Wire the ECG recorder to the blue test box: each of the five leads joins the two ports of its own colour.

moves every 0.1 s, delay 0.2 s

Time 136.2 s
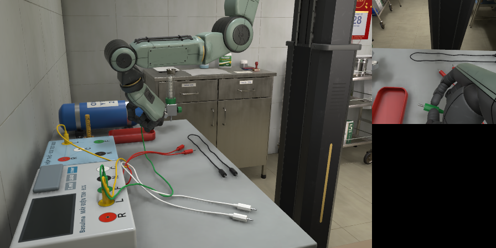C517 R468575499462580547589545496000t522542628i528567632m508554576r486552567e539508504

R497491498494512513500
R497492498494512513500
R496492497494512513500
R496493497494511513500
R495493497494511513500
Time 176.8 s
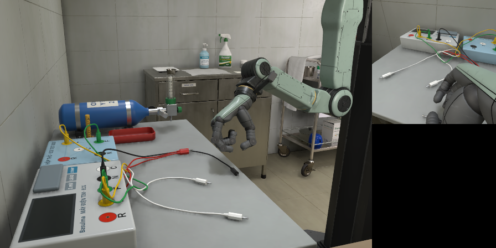C517 R539586457520584449403508475010t522536629i523577630m508552590r486548580e633563527

hold
R500500500
hold
R499501500500500501500
R493506498498499505500
R489512497498499508500
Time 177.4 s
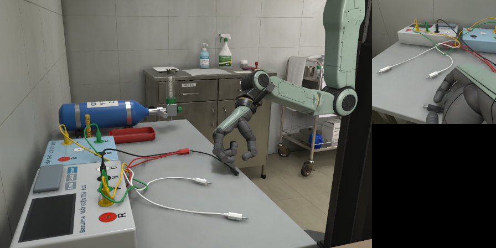C517 R539590457520583448403509476010t522536629i523577630m508552590r486548580e634562528

R492515498499499506500
R497514499
R499512500
R500509500
R500505500
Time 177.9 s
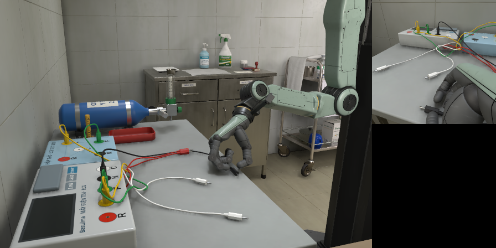C517 R535597456515583446403500474010t522536629i523577630m508552590r486548580e636562528

hold
hold
Rt500503500i501497500
Rt500504500i501495500
hold
R501503500499500499500t499503500i500495500
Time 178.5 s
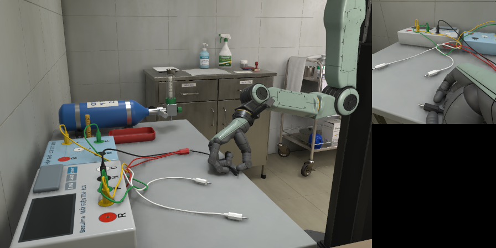C517 R535598456514583447403499474008t523537629i524575631m508552590r486548580e636562528

Ri500495500
Ri500495500
Rt500498500i500499500
Rt500503498i501496498m500500499r500501499
Rt500507497i501493496m500499496r500500497
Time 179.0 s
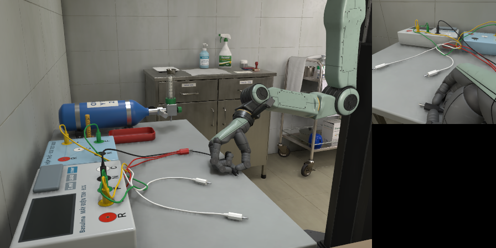C517 R535598456513583446403499474001t523540629i524569631m508552590r486548580e636562528

Rt501510496i502491495r500500496
R501501500m500500496r501500496
R501498500m500500496r501500496
R500492500i501492496m500500496r500500497
R500484500t501507497i501493497m500500496r500500497
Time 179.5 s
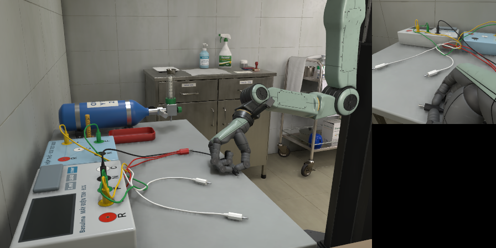C517 R535598456514583446403499474000t522541628i525567630m508552585r487548576e636562528

R500485500t500504498i500496498m500500496r500501497
Rt500503499m500500496r500501497
Rm500500497r500501497
Rm500501498r500501498
R500499500i501496498r500501498
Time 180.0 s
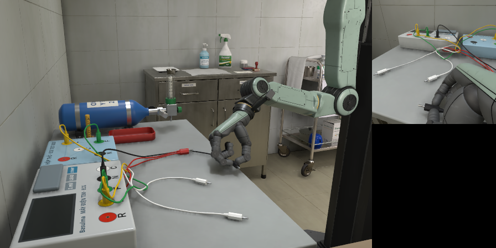C517 R535593456514583446403500475000t522541628i525567630m508552579r487549571e635562528

R499493500t501506497i501494497m500501499r500501499
R497484500t501508496i501492496m500501499
R492472502503500501500t501509496r500501499
R486461504507499503500
R479458508510498505500t501511496i502490495m500500499
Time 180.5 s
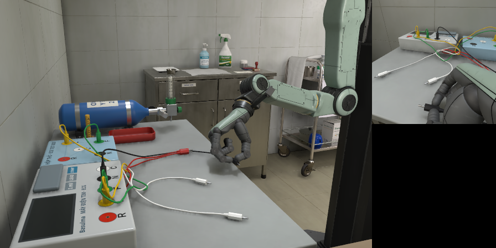C517 R535588457514583446403500474000t522541628i525567630m508554577r487551568e632563527

R474462514512497506500t502513494i503488493
R472468522514497507500t502514493i503486492
R472476529515497508500t502516492i502484491
R474484532515497508500t502518491i501483489
R476490533516497508500t503518490i502482488
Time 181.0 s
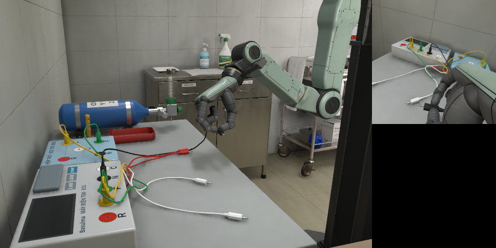C517 R521568466506594466405495470000t522542628i527567631m508554576r487551568e614563521

R478495534516498508500
R480498533516498508500t503518490
R480499530516497508500
R478500526516497509500
R473500517516497509500
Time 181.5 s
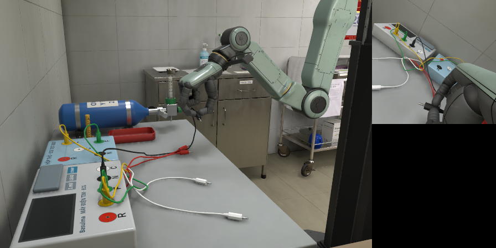C517 R508565486492600495408491463000t523542628i525567631m508554576r487551568e606562520

R467501503516497508500
R464501493516498508500
R463501490516498509500
R463501490515497509500
R463501490515497509500
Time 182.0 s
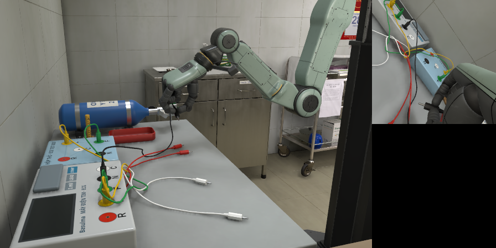C517 R490565491477594524411490455000t523542628i525567631m508554576r487551568e596559515

R463501490515497509500
R462502489515496509500
R465503482515496509500
R473502471515497509500
R479502460515497510500
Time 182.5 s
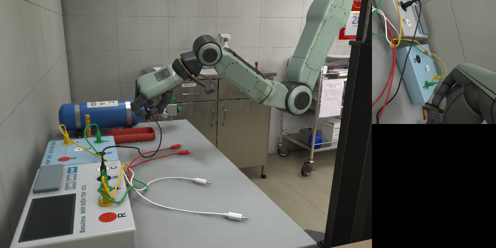C517 R469565487462579548416491447000t523542628i525567631m508554576r487551568e586555508

R483503454515496509500
R482503453514496508500
R479503457512497508500
R476505465510497506500
R473507475508497505500
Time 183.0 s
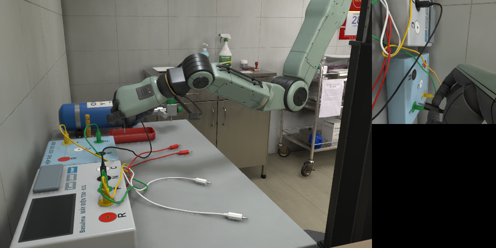C517 R456565467448555565420495441000t523542628i525567631m508554576r487551568e578548494

R477511485505498504500
R485518492503498503500
R492517496
hold
Rt502516492i503484490
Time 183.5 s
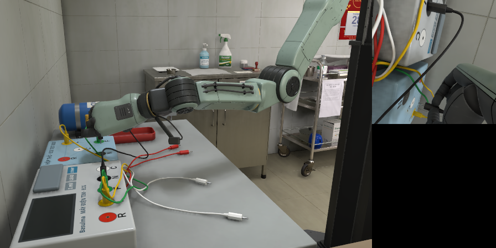C517 R444570458443542571421497438000t523542628i525567631m508554576r487551568e570541487

Rt502512494i503488492m500501499r500501499
Rt501508496i502491495
hold
hold
hold
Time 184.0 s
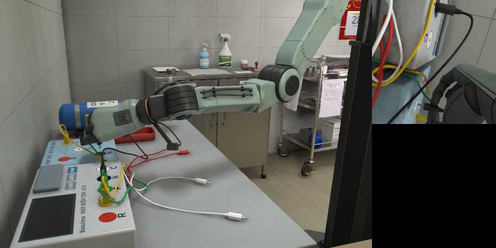C517 R444571457442543570422496438000t523542629i527567631m508555575r487552567e570541487

hold
hold
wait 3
R500505500499500500500
R500510500497500500500
R500509501
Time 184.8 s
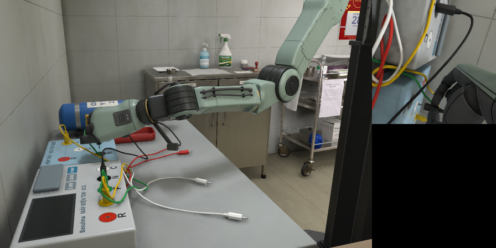C517 R444572457442543570422496438000t523542628i526567631m508555575r487552567e570541487

R500506501
R500504500
R500502500
hold
R500501500
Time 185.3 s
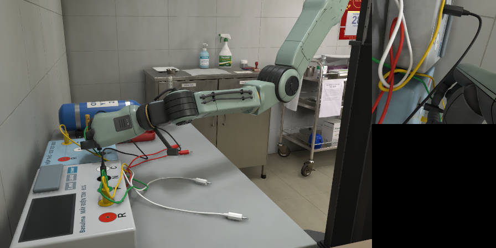C517 R444575457442545569422495438000t522542628i526567631m508555575r487552567e570541487

hold
R500501500
R500502500
hold
R500502500t501511495i501489494m500499501r500499501
Rt502513494i502487493
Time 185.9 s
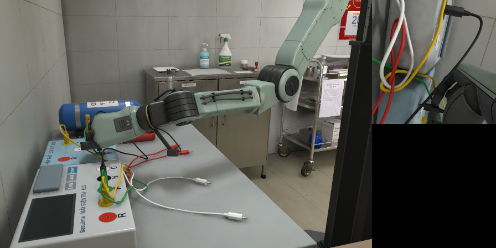C517 R444576457442545569422495438000t522542628i526567631m508555575r487552567e570541487

Rt502515493i502486492
Rt503517492i502484490
Rt503519490i499482488
Rt504519489i498481487
Rt505517491i502482489
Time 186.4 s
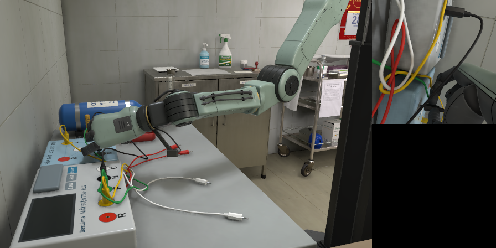C517 R444576457442545569422494438000t520543628i528567632m508554576r487551568e570541487

Rt505519490i504481488
Ri504480487
Rt504520489
hold
hold
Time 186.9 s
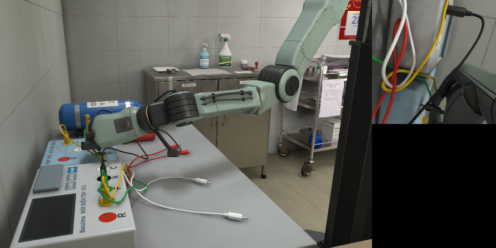C517 R444576457442545569422495438000t520542629i525567632m508554576r487551568e570541487

R500500499
hold
R500502499
hold
R500502499
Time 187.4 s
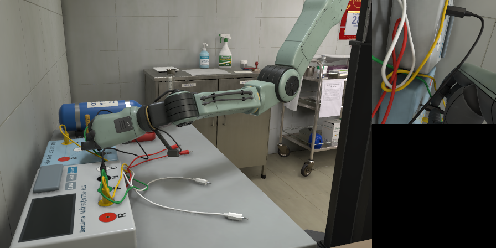C517 R444576457442544569422495438000t520542629i525567632m508554576r487551568e570541487

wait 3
Rt505525485i505476482
R500503499499500500500t506526484i506475481
R500505499
R500507500498500499500t506527484i506474481
R500508500
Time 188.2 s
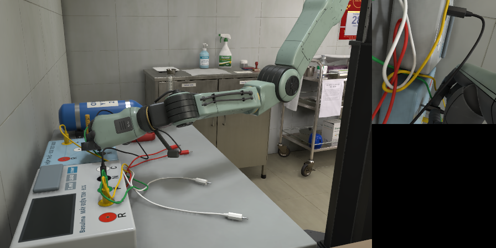C517 R444577457442545568422494438000t520542629i525567632m508554576r487551568e570541487

R501508499498500499500
R501509500
R501510501499500498500
R501511501
R501512501
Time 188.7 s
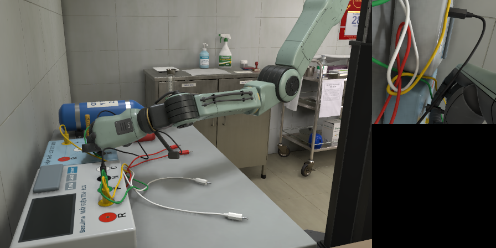C517 R444578457443547567422493438000t519543629i524567633m508554576r487551568e570541488

R501511501
R501513501
R501515501
hold
hold
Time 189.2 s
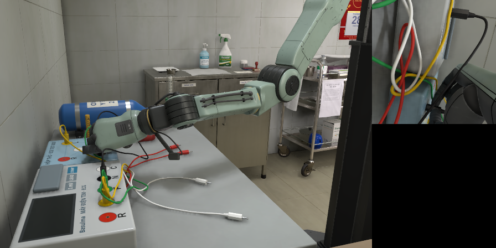C517 R445580457443548566422493438000t519543629i524567633m508554576r487551568e570541488

R499507501t508525485i506474481
R498501501t507521489i505478485m500501499r500501499
R498498501t506517491i504482488
R498496500t505513494i503486491
Rt504510495i502489493
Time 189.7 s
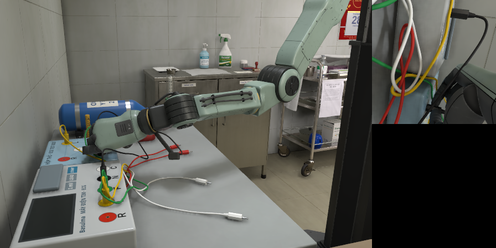C517 R445580457443549566422494438000t519543629i524567633m508554575r487552567e570542488

Rt504509496i502490494
Rt503508497i501492495
Rt503508497
Rt502507497i501493496m500500501
Ri501494496r500499501
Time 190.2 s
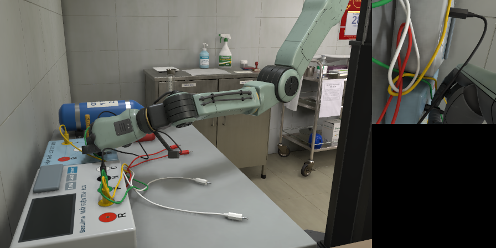C517 R444579457443548567422494438000t521541630i524566632m508555575r487552567e570541488

Rt502507497m500499501
R499499501t502504498i501498497m500499504r500498504
Rt501499499i499505498m500499507r500497507
Rt501495500i499509499m499499511r500498508
Ri499510500m499499509r500499507
Rt500495500i499506500m500499505r500500506
Rt500498499m500500503
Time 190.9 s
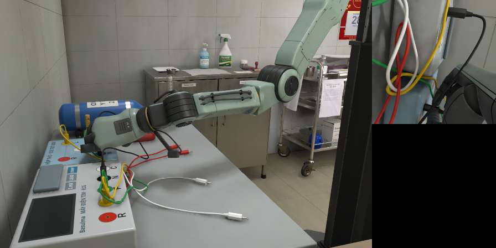C517 R444578457443548567422494438005t522539629i524573630m508553585r487549575e570541488

hold
R501500499
R504497495
R508493490
R511486487
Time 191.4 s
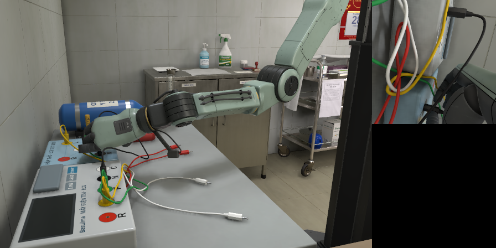C517 R445578456443548567422494438010t522536628i523577630m508552589r487549580e570541487

R512480487
R508486492
hold
hold
hold
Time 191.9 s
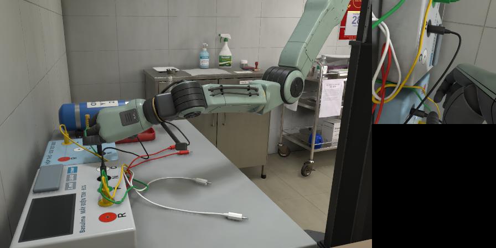C517 R449572451443548567422494438010t522536628i523577630m508552589r487549580e573542486

R504489499
R509479498499500499500
R517475498496499495500
R523477498493497490500
R528485498491496487500
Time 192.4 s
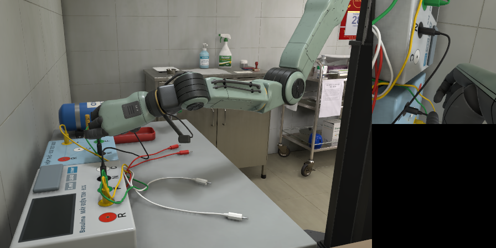C517 R453565450444552565422495437010t522536628i523577630m508552589r487549580e575544487

R531492499490497486500
R531496499489497485500
R529498499489496485500
R526499499489496485500
R525499500490496485500
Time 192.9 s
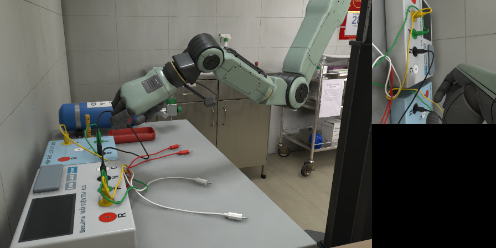C517 R470561448456576548427501431010t522536628i523577630m508552589r487549580e578548491

R524498500490496484500
R523499500489497484500
R522499501489497485500
R522500501489496485500
R521500500489496484500
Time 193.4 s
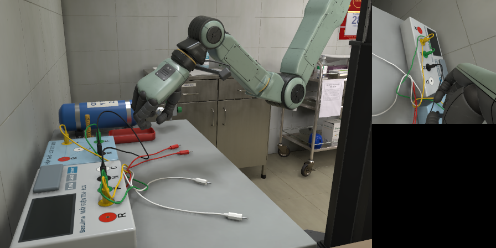C517 R484561447476593528434506425010t522536628i523577630m508552589r487549580e577548495

R521502500489497484500
R521504500489497485500
R521506500489496485500
R520510501489496484500
R519514501490496484500
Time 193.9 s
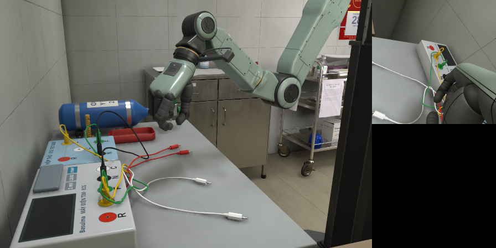C517 R498562446501600507443506418010t522536628i523577630m508552589r487549580e575549501

R517518501489496485500
R515521500489496485500
R514525500489496485500
R512529501489496485500
R510534501489496485500
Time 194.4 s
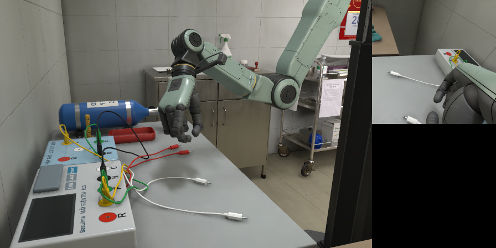C517 R508572445530595488451504413010t522536628i523577630m508552589r487549580e577551507

R508537500490497486500
R505534500493498490500
R503526501496499495500
R502514501498499498500
R501504500
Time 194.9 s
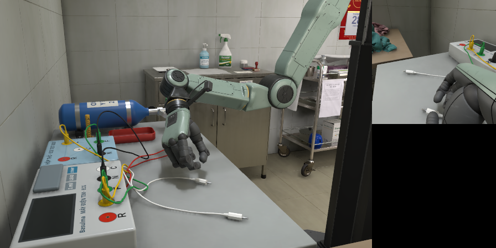C517 R513590445550583476457500410010t522536628i523577630m508552589r487549580e576551511

hold
hold
R497505494500502500500
R495511489500503500500
R496514491
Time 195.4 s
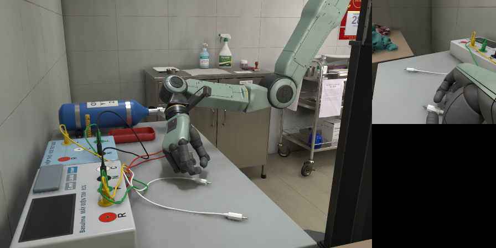C517 R513592444550583475456500410010t522536628i523577630m508552589r487549580e576551510

R498515497
R500512500
R501509501
hold
hold
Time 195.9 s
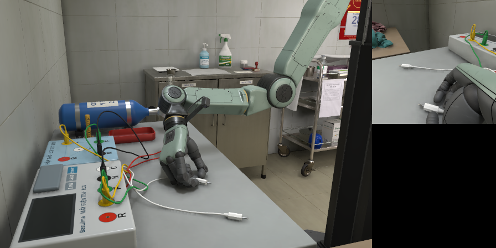C517 R512598441550583474455499411010t522536628i523577630m508552589r486549579e575551509

Rr500499500
hold
Rt500501500i500499500
Rt500505500i501495500
hold
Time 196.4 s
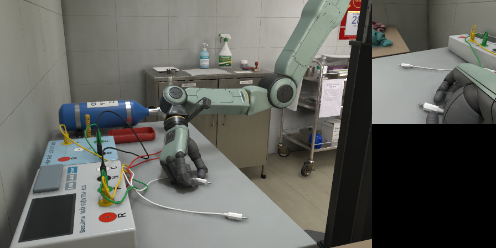C517 R512598441549583474455499411010t522536628i523577630m508552589r486548580e576551509

Ri501495500
Ri500495500
Ri500495500
Rt499501500i500495500
Ri501498499
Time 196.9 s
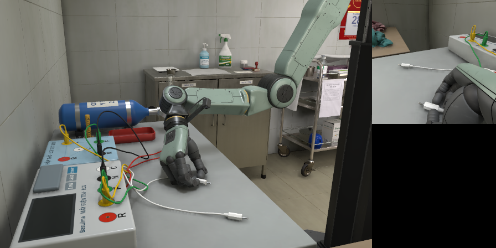C517 R512598441549583475455499411001t523540628i524570631m508552589r486548580e575551509

Rt500505498i501495497m500500497r500501497
Rt501509496i502491495m500500496r500500496
hold
R501500501m500500496r500500496
R501495501m500500496
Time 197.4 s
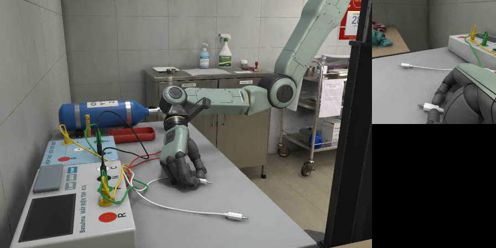C517 R511598441549583475455499411000t522541628i525567630m508552586r486548577e575551509

R501488500t501507497i501493497m500500496r501500497
R500484500t500504498i500495498m500500496r501501497
R500489500t500503499i500496499m500500496r500501497
Rr500501497
R500500500i501496498m500501497r500501497
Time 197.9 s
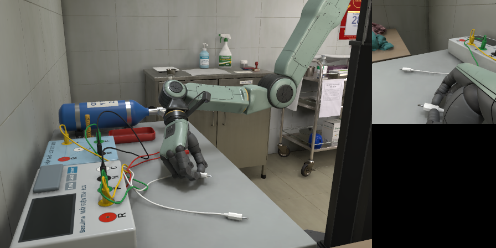C517 R512593442550583475455500411000t522541628i525567631m508553580r487549572e575551509

Rr500501498
R500498500t501505498i501495497m500501499r500501499
R499488500t501508497i501493496
R498477500501501502500t501509496i501492495r500501499
R496465498505502507500i502491495m500500499
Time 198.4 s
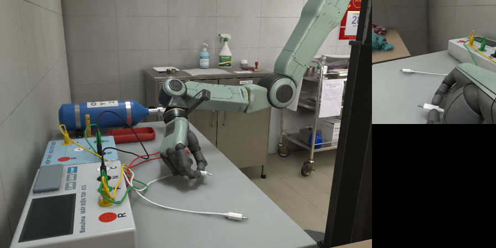C517 R512591441550583475455500411000t522541628i525567631m508554577r487551569e575551509

R494457495509502510500t502511495i502489494
R491456493511503512500t502513494i503488493
R490461492511503513500t502515493i503486492
R489466490511503514500t502517491i503484490
R488470489511503514500t503518490i502483489
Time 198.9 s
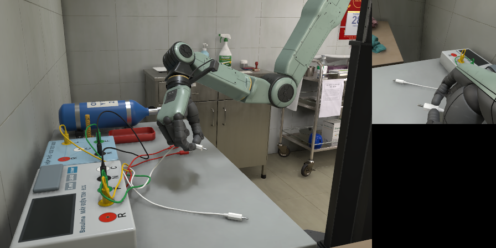C517 R507570439532594487450505414000t522542628i526567631m508554576r487551568e574549505

R486474487511503514500
R484479484510504514500
R484485482511504514500
R483489481511503514500
R482492480511503514500
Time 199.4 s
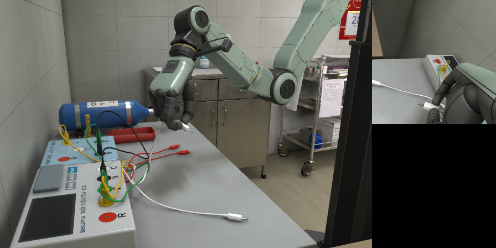C517 R497557433505600506442508419000t522542628i525567631m508554576r487551568e570544493

R482496480511503514500
R482499479511503515500
R481501481511503515500
R479502489511503515500
R477502498510503515500
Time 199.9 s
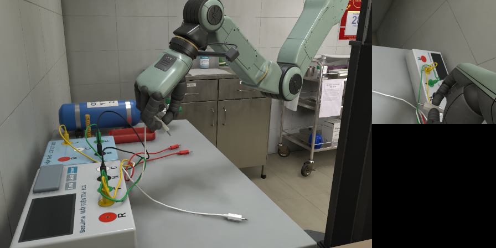C517 R486555423481594527435509425000t522542628i525567631m508554576r487551568e571538481

R475503504510503515500
R474503507511503515500
R474503508511503514500
R472503507511503514500
R470503507511503515500
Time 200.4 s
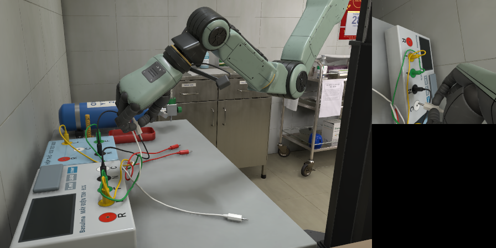C517 R471555425460578548428505431000t522542628i525567631m508554576r487551568e572536476

R469505507511503515500
R469507503510503513500
R471510499509502512500
R483521499509502511500
R495532500508502510500
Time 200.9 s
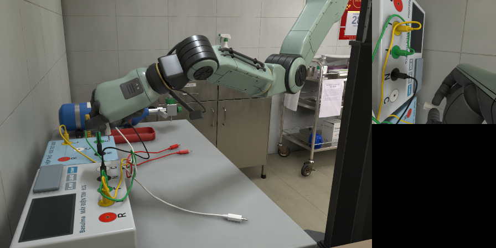C517 R454556428447555564423500436000t522542628i525567631m508554576r487551568e568530471

R501532500505501507500
R502526500503500504500
R501514501
R500505501t502517491i504483490r500500499
R500501501t502515492i503485491
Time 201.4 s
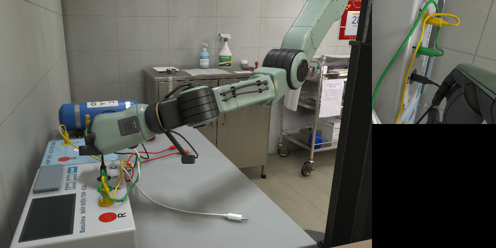C517 R453568428443543570422497438000t522542628i525567631m508554576r487551568e568528469

Rt501511495i502489494m500501499r499501499
Rt501509496i502491495
hold
hold
hold
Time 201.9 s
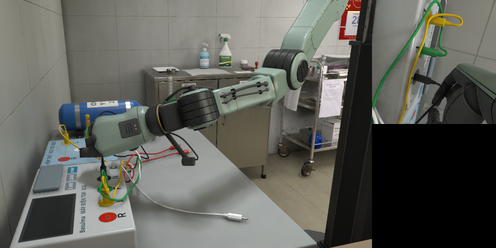C517 R453569428443543570422497438000t522542628i525567631m508555575r486552567e568529469

R500505500498500500500
R501510500497500499500
R501509501
R500505501
R500504500
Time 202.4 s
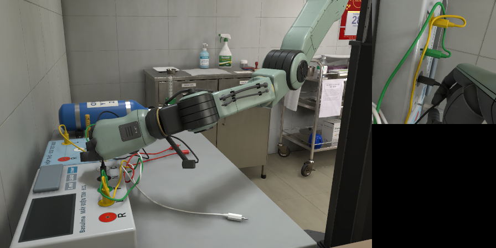C517 R453572428443546569422496438000t522542628i525567631m508555575r486552567e568529469

R500503500
hold
R500501500
hold
R500501500
R500502500
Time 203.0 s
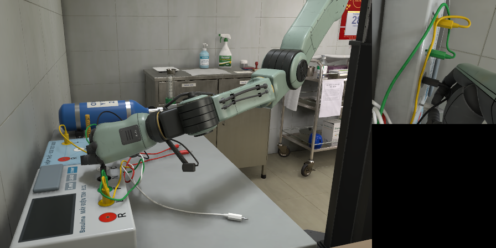C517 R453573428443546569422496438000t522542628i525567631m508555575r486552567e568529469

hold
R500502501t502511495i502489494m500499501r501499501
Rt502513494i502487493
Rt502515493i502485492
Rt503517492i503484490
Rt503521489i503479487
